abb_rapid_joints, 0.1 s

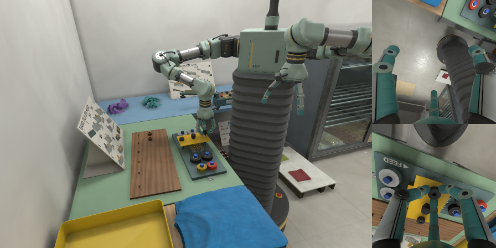R joints 82 55 -120 135 -145 82 -145, 306 -248 101, 0 0 -100, 87 50 0, 22, tips 0 -18 146, 16 10 146, -18 10 146. L joints 100 33 -84 113 -119 120 -50, 435 122 361, 0 0 -100, 0 -100 0, 142, tips 0 82 147, 71 -41 147, -71 -41 147. Torso joints 498. Base. Camera 1268 94 674, -80 -38 -46, -41 91 -4
T_ROB_R: MoveAbsJ [81.6,54.7,-119.9,135.5,-144.8,81.9,-145.3], vmax, fine, tool0;
T_ROB_R: g_MoveTo 21.9;
T_ROB_R: Set_thumb [0.0,-17.6,146.4];
T_ROB_R: Set_index [16.2,9.9,146.1];
T_ROB_R: Set_middle [-17.6,9.9,146.0];
T_ROB_L: MoveAbsJ [99.6,32.9,-84.0,112.8,-119.1,119.9,-49.7], vmax, fine, tool0;
T_ROB_L: g_MoveTo 142.1;
T_ROB_L: Set_thumb [0.0,82.0,146.6];
T_ROB_L: Set_index [71.1,-41.0,146.5];
T_ROB_L: Set_middle [-71.1,-41.0,146.5];
Set_torso [497.6];
Set_base [0.0,0.0,0.0];

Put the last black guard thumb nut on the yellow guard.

T_ROB_R: MoveAbsJ [81.2,54.7,-120.0,135.3,-145.1,81.7,-145.2], vmax, fine, tool0;
T_ROB_R: g_MoveTo 6.5;
T_ROB_R: Set_thumb [0.0,-11.0,143.9];
T_ROB_R: Set_index [6.1,3.0,141.3];
T_ROB_R: Set_middle [-10.2,6.5,142.9];
